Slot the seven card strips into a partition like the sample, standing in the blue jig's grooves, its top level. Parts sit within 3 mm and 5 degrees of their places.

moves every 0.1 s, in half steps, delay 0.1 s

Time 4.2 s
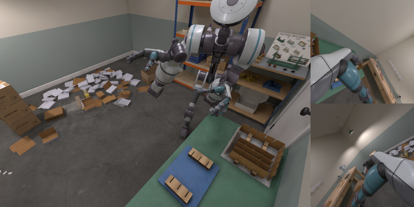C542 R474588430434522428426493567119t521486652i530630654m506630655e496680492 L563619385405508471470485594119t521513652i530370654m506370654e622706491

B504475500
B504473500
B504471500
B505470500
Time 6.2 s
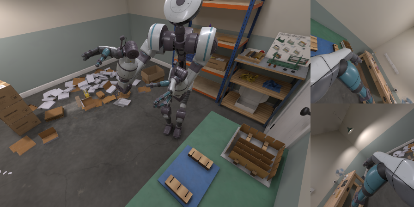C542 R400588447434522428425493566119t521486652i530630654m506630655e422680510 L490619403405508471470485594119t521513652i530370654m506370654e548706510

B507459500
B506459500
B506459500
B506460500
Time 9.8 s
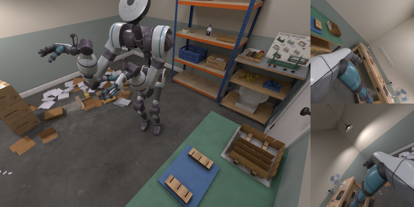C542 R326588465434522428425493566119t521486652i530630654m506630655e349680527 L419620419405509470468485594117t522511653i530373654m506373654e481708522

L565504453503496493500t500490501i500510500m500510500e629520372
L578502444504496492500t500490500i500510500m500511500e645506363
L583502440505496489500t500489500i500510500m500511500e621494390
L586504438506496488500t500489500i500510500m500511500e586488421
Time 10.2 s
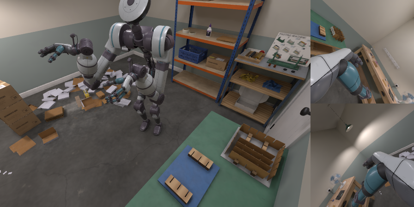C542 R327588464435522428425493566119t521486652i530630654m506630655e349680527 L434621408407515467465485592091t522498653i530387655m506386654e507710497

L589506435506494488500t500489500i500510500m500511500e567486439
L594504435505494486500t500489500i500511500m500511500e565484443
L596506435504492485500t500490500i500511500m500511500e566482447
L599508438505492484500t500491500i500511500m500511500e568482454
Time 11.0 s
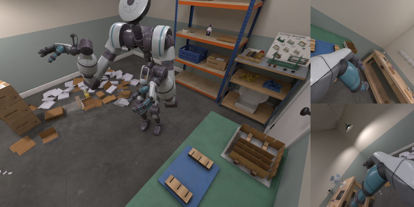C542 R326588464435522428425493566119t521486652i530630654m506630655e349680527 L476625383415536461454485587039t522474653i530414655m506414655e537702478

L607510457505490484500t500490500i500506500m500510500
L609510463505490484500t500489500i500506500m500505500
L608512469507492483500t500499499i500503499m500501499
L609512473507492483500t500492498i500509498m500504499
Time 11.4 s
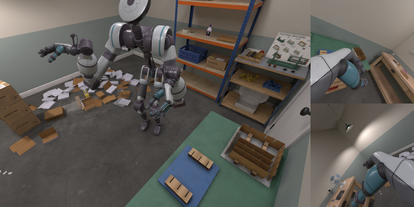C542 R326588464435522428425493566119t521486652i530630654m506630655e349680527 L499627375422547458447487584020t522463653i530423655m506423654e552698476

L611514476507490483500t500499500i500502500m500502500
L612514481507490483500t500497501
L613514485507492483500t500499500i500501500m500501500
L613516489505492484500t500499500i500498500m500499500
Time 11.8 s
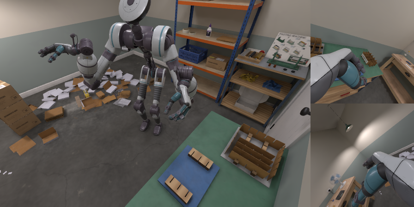C542 R326588464435522428425493566119t521486652i530630654m506630655e349680527 L523631371431558457441489580015t522460653i530425655m506425654e566693477

L613516492505492484500i500499500e568480525
L612516498505492484500m500499500
L613516502505492484500
L612518505507492485500
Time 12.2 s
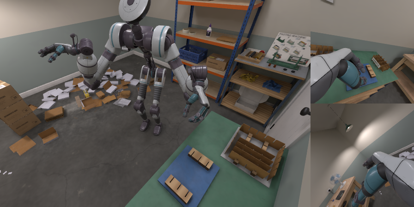C542 R326588464435522428425493566119t521486652i530630654m506630655e349680527 L547635371441567456436493576015t522460653i530424655m506424654e579689483

L614518507507490485500
L612518508507492485500
L611518511505492484500
L611520511505492484500
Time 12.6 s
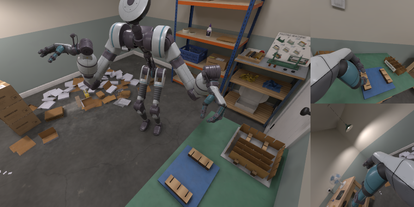C542 R326588464435522428425493566119t521486652i530630654m506630655e349680527 L571639373450575456431497572015t522460653i530424655m506424654e588686490

L613520509507492485500
L612518508505492486500
L612518508505492486500
L613520509505492486500
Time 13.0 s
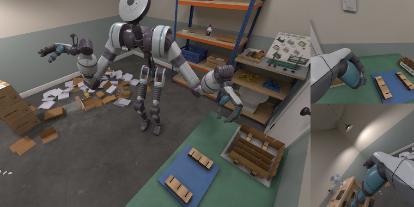C542 R326588464435522428425493566119t521486652i530630654m506630655e349680527 L596643375460581457427501568015t522460653i530424655m506424654e595683496

L613520509505494486500
L605534508506494488500
L595552505505494489500
L568570502503494490500
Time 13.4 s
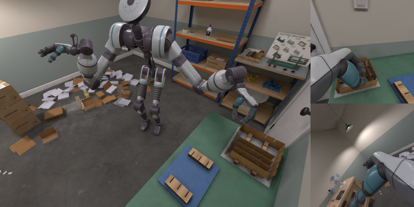C542 R326588464435522428425493566119t521486652i530630654m506630655e349680527 L618651377468586459425504566015t522460653i530424655m506424654e599682502

L539580499
L515568497
L503548498
L499524498
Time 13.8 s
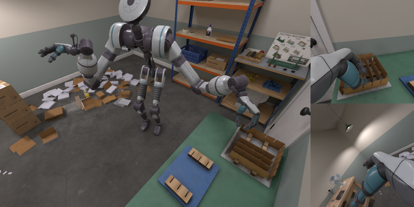C542 R326588464434522428425493566119t521486652i530630654m506630655e349680527 L624664377471586459424505565015t522460653i530424655m506424654e596686507

L497510500
L500502500
hold
L500500500
hold
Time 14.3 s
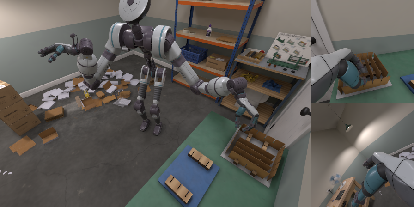C542 R326588464434522428425493566119t521486652i530630654m506630655e349680527 L624666377471586459424505565015t522460653i530424655m506424654e596687508

hold
L501504502
L504510505500502500500
L507522510
L511530515500502500500
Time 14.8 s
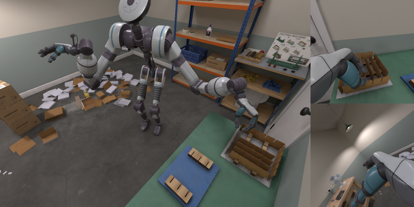C542 R326588464434522428425493566119t521486652i530630654m506630655e349680527 L624668378471587459424505565015t522460653i530424655m506424654e595687509

L511530515
L510522510
L505518506500502500500
L501520502
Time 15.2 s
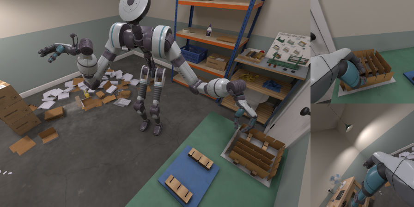C542 R326588464434522428425493566119t521486652i530630654m506630655e349680527 L626673380470587459425505566015t522460653i530424655m506424654e594689513

L500528500
L500534500
L500534500
L500528500
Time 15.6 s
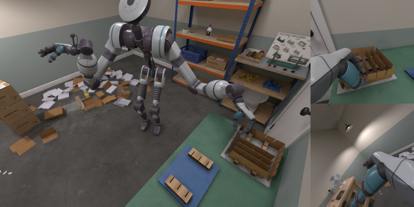C542 R326588464434522428425493566119t521486652i530630654m506630655e349680527 L626679380470587460425505566015t522460653i530424655m506424654e591691515

L500518500
hold
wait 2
Lt500496500i500504500m500504500
Lt500495500i500505500
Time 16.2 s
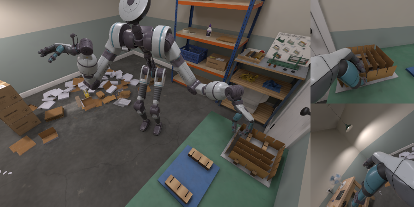C542 R326588464434522428425493566119t521486652i530630654m506630655e349680527 L626682380470587460425505566015t522460653i530425655m506424654e591692516

Li500505500m500504500
Lt500496500i500505500m500505500
Lt500496500i500505500
Li500505500m500505500
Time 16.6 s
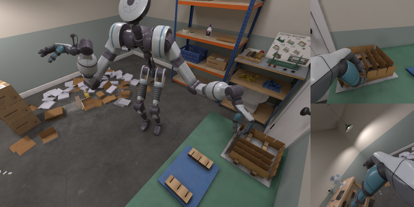C542 R326588464434522428425493566119t521486652i530630654m506630655e349680527 L626682380470587460425505566004t522454653i530431655m506430654e591692516

Lt499496500i500504500m500505500
Lt500496498i500503498m500501499
Lt501489496i500507497m500502498
Lt502482493i500510495m500503497
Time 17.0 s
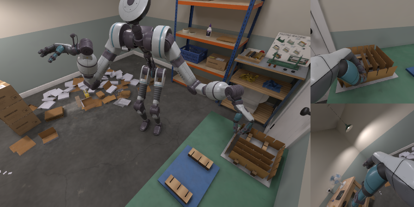C542 R326588464434522428425493566119t521486652i530630654m506630655e349680527 L626682380470587460425505566000t522453653i530434655m506433654e591692516

L500492500m500504498
L500478500i499511496m500505498
L500454500
L500430500
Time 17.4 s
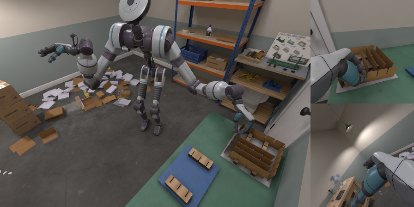C542 R326588464434522428425493566119t521486652i530630654m506630655e349680527 L626679380470587460425505566000t522452652i530434654m505432654e592691514

L499408498
L496398498e541460468
L475410489500500500500
L447432474
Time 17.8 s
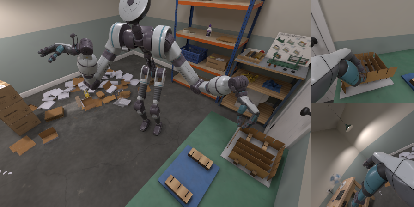C542 R326588464434522428425493566119t521486652i530630654m506630655e349680527 L625660380471586459425506566000t522452653i530434654m505433654e599683507

L421464463502498499500
L408486455
L403498454502500499500
L403498454502500499500
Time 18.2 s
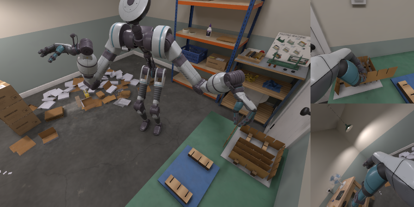C542 R326588464434522428425493566119t521486652i530630654m506630655e349680527 L609653371472587460425506565000t522452653i530434654m505433654e598681499

L403498454
L402500453502498499500
L400500454
L401500456500500497500
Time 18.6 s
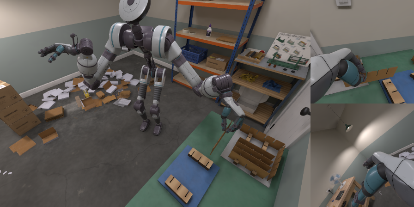C542 R326588464434522428425493566119t521486652i530630654m506630655e349680527 L588653362473588461424506565000t522452653i530434654m505433654e595680488

L403500454500500497500
L403500454502498499500e474486440
L403500454
L403500454502500499500
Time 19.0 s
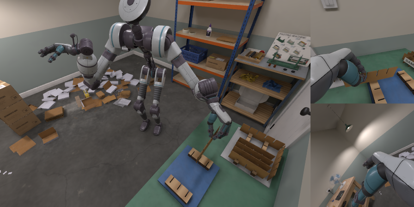C542 R326588464434522428425493566119t521486652i530630654m506630655e349679527 L570653353475589461423506564000t522452653i530434654m505433654e591678479

L403506454502500499500
L406512455
L425536465500500500500
L452560478500500500500
